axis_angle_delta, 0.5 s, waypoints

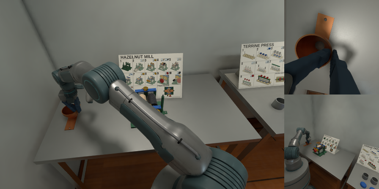R 558 527 55, -1 1 -100, 1 -100 -1, 5. Base. Camera -76 186 713, 74 -6 -67, -10 -100 -2

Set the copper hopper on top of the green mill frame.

position: -3.0 -15.7 10.1; rotation: -0.02 0.00 -1.00 34.2; gripper: 0.0
base: 0.0 0.0 0.0
